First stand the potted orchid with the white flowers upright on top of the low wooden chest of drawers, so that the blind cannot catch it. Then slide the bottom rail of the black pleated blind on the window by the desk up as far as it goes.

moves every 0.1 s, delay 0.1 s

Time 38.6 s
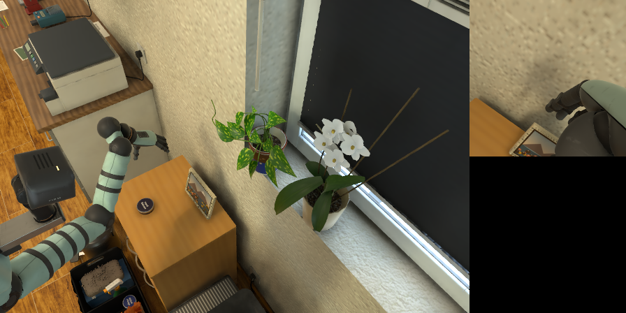C550 R415771483500600501583500556096t515488623i526605624m505606625r484606622l460602603e385770408

hold
R500498500
R500492500e500492500
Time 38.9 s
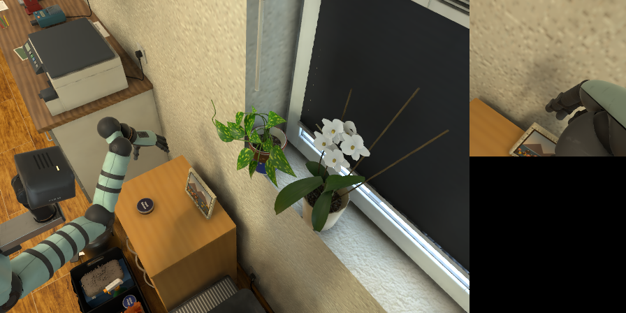C550 R415771483500600501583500556096t515488623i526605624m505606625r484606622l460602603e385770407

R500483500e500483500
R500477501e500478500
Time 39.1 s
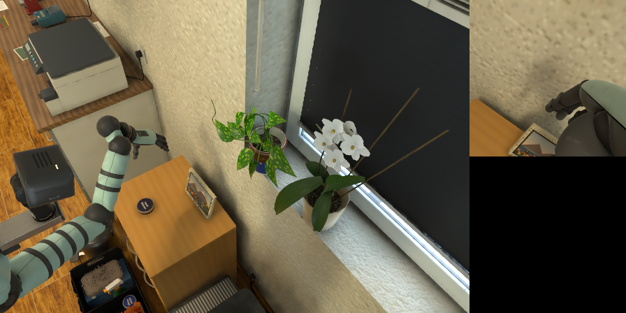C550 R415768483500600501583500556096t515488623i526605624m505606625r484606622l460602603e385768408

R500475500e500477501
R500476500e500478501
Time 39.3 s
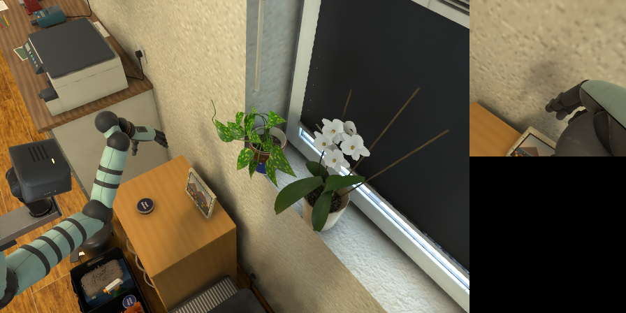C550 R415763483500600501583500556096t515488623i526605624m505606625r484606622l460602603e385763408

R500479500e500480500
R500481500e500481500
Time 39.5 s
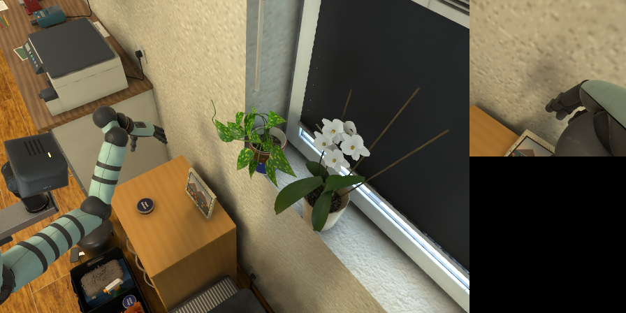C550 R416757483500600501583500556096t515488623i526605624m505606625r484606622l460602603e385758408

R500482500e500482500
R500483500e500482500
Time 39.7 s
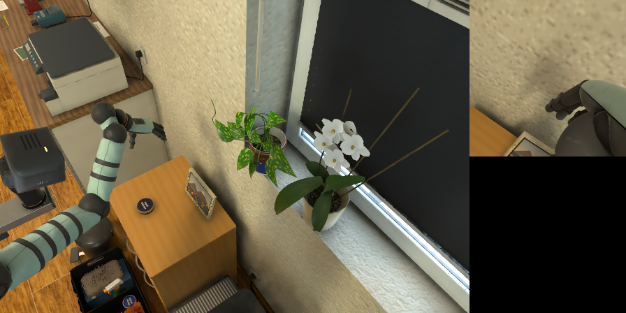C550 R416753483500600501583500556096t515488623i526605624m505606625r484606622l460602603e385754408

R500482500e500481500
R500484500e500482499
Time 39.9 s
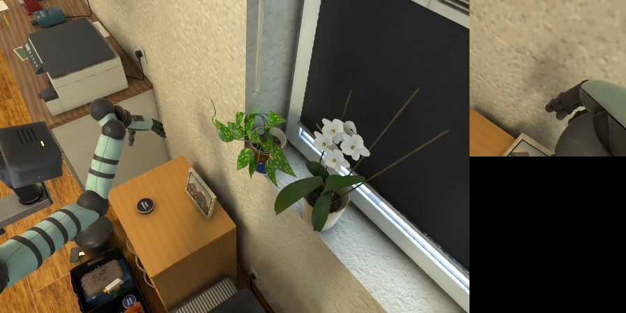C550 R415749483500600501583500556096t515488623i526605624m505606625r484606622l460602603e385750408

R500490500e500488498
hold
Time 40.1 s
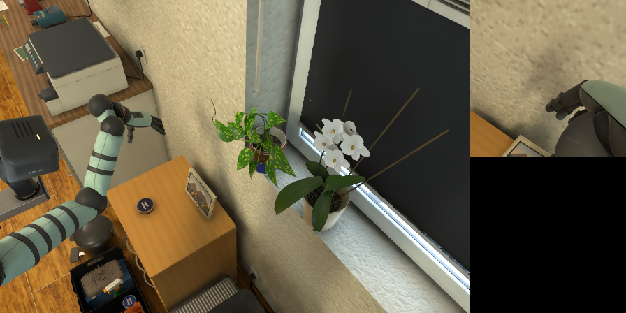C550 R415746483500600501583500556096t515488623i526605624m505606625r484606622l460602603e385746408

hold
hold
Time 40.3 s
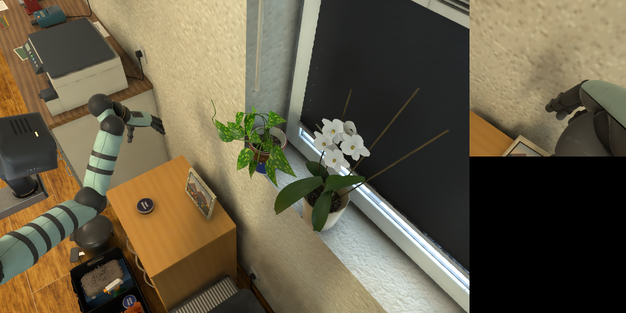C550 R415746483500600501583500556096t515488623i526605624m505606625r484606622l460602603e385745408

hold
hold
R507499493504501501500
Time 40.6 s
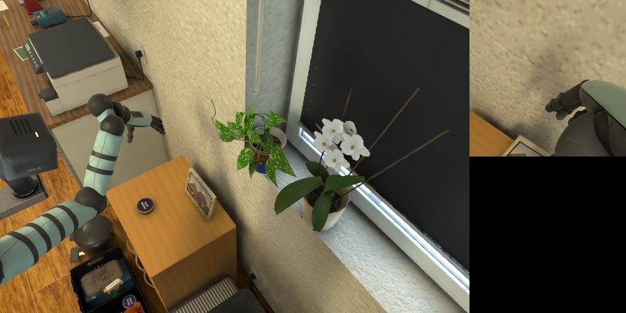C550 R416746483500600501583500556096t515488623i526605624m505606625r484606622l460602603e385745408

R516499485508502502500
R524501477512504504500
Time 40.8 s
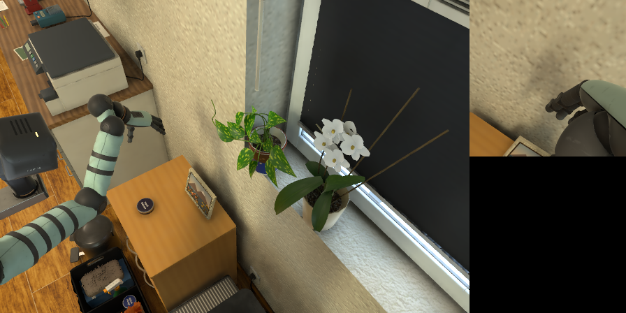C550 R416745482499600503583499555096t515488623i526605624m505606625r484606622l460602603e386747406

R528500473515504505500
R530500469516505505500
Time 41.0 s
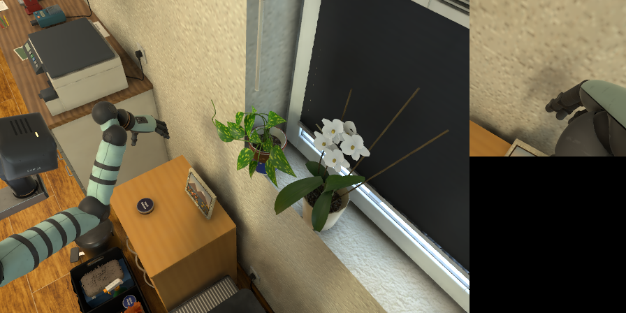C550 R421745478497599512585496553096t515488623i526605624m505606625r484606622l460602603e388753402

R529500469517505504500
R529501469517506503500
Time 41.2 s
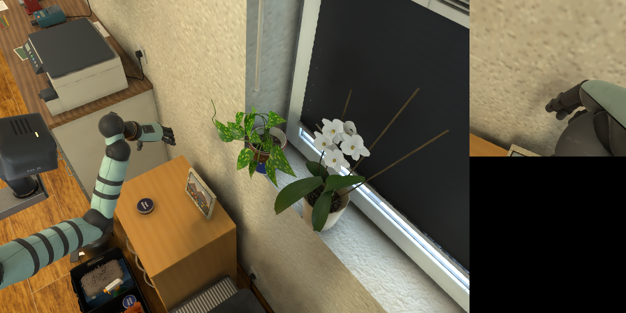C550 R428745471494597525587493549096t515488623i526605624m505606625r484606622l460602603e390760395

R528502470516507502500
R527502472516508500500
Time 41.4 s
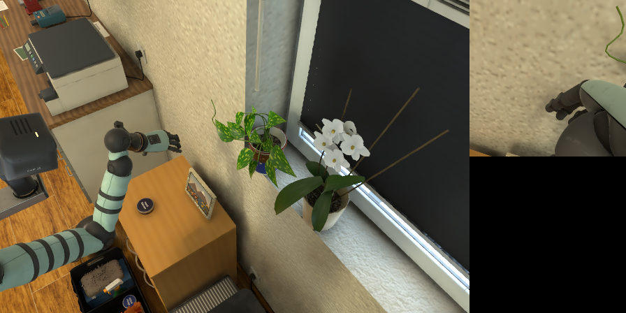C550 R434745464493592537589489544096t515488623i526605624m505606625r484606622l460602603e391767387

R526503473516508499500
R525504473516509498500
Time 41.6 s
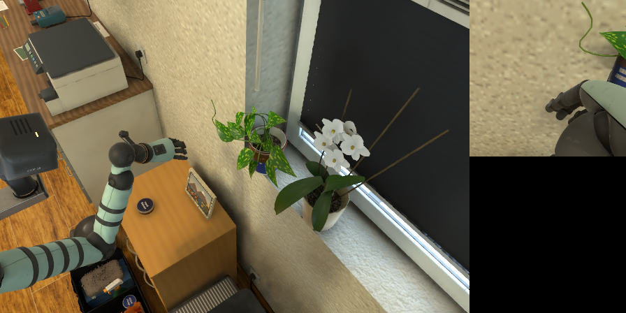C550 R440745458496587549591484537096t515488623i526605624m505606625r484606622l460602603e391772381

R524504473515510497500
R524504473515510497500
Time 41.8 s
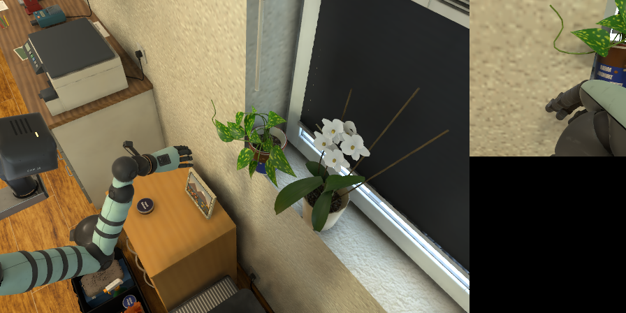C550 R445745453500581559593478529096t515488623i526605624m505606625r484606622l460602603e389778374

R524504472515510497500
R525503469515510497500
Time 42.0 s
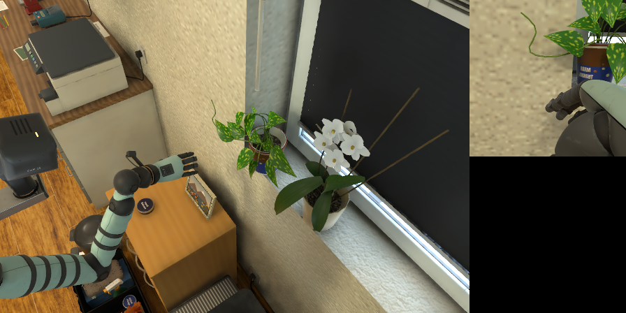C550 R451746447507573568594473519096t515488623i526605624m505606625r484606622l460602603e387782367

R527501467515510497500
R528499463515510497500
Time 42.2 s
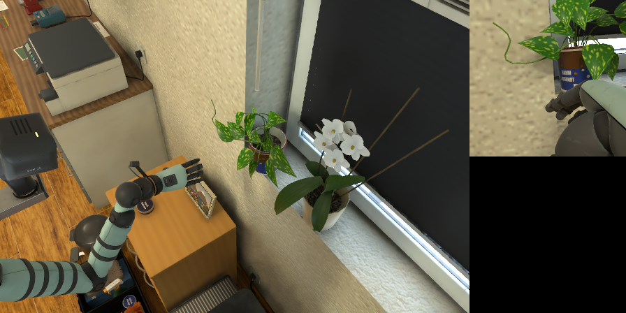C550 R456746441515565575595469508096t515488623i526605624m505606625r484606622l460602603e385786361

R529498460515510498500
R529498458514509499500
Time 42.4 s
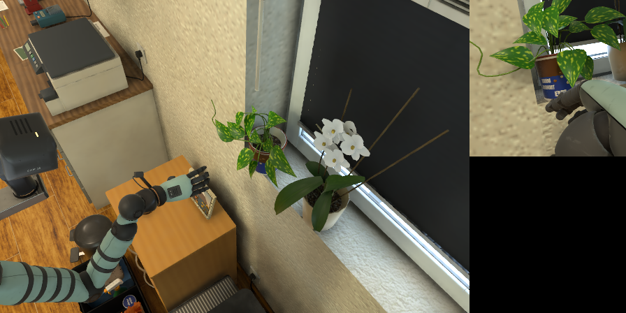C550 R462746433522556580594466498096t515488623i526605624m505606625r484606622l460602603e383789354

R529496456514507500500
R527495455513505501500
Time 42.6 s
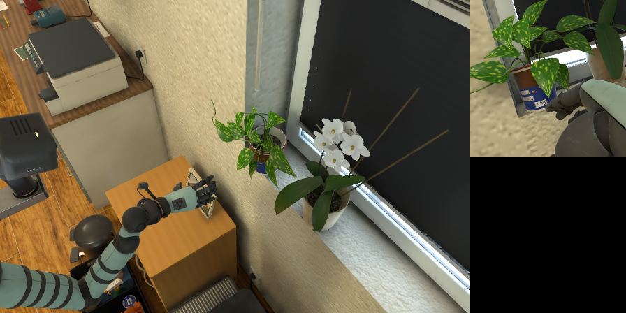C550 R469745423528547584593466487096t515488623i526605624m505606625r484606622l460602603e382791349

R527495455512503502500
R526494454511502502500
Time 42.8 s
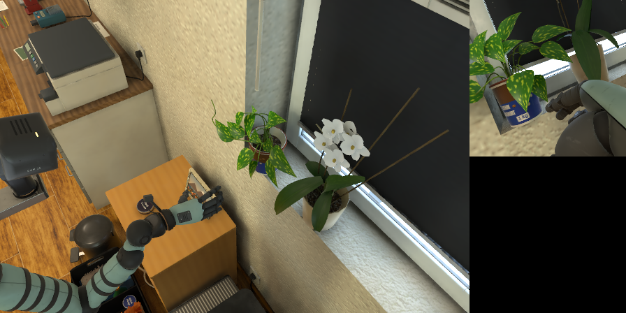C550 R475743413532538587593468480096t515488623i526605624m505606625r484606622l460602603e383791343

R525492454511502503500
R524491454510501503500
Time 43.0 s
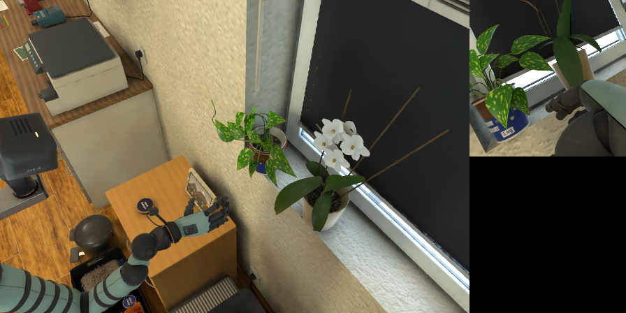C550 R480741403533531589593471476096t515488623i526605624m505606625r484606622l460602603e386791338

R523490454509500503500
R521491455509500503500
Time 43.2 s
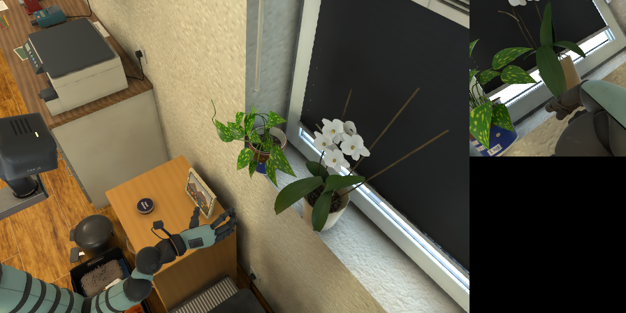C550 R485739393533524591593475473096t515488623i526605624m505606625r484606622l460602603e389790334

R519491458508500503500
R516492463506499503500
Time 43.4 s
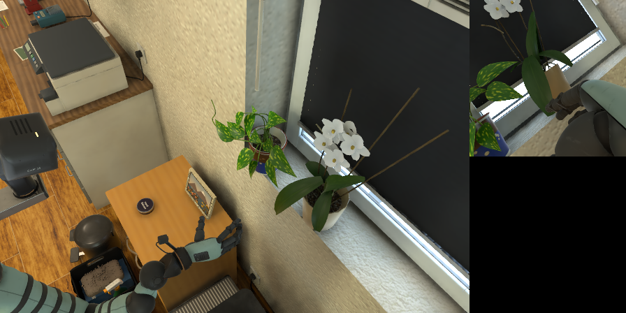C550 R490737383532518593594479472096t515488623i526605624m505606625r484606622l460602603e393788329

R514493469505499503500
R510495477504500503500
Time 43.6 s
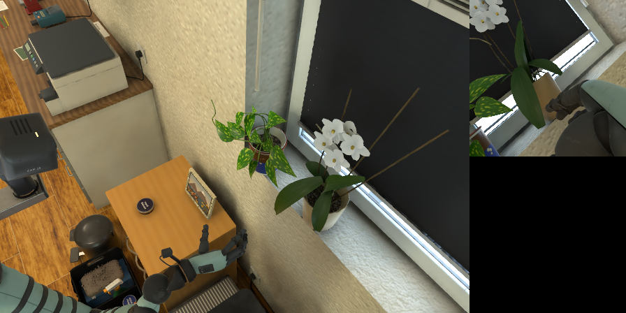C550 R493735374531514594594482471096t515488623i526605624m505606625r484606622l460602603e396786324

R508496483503500502500
R504497491
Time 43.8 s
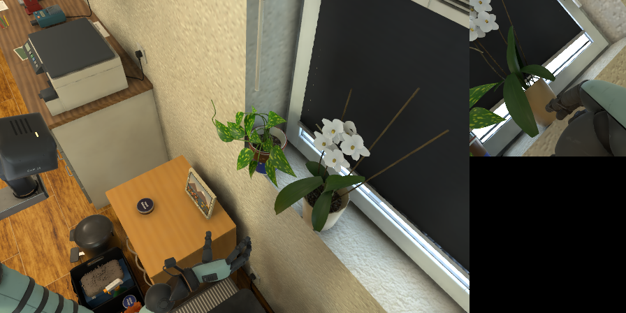C550 R495734369531512594595485471096t515488623i526605624m505606625r484606622l460602603e398785321

R502499497
R500500500
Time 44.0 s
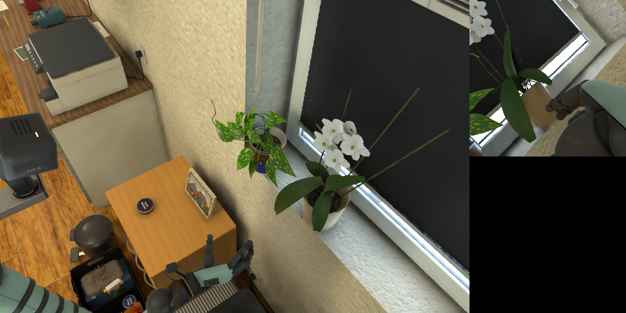C550 R496733367530511595595486471096t515488623i526605624m505606625r484606622l460602603e399784320

hold
hold
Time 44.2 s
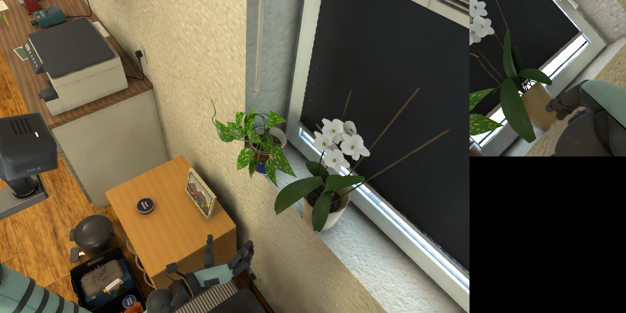C550 R497733367530511595595486471096t515488623i526605624m505606625r484606622l460602603e399784320

B505495500
B514487500
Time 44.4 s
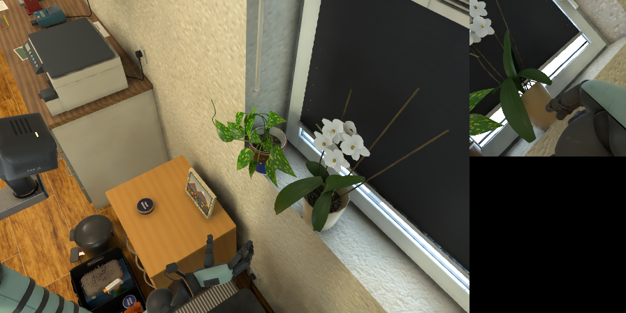C550 R497733367530511595595486471096t515488623i526605624m505606625r484606622l460602603e399784320

B524477500
B532470500
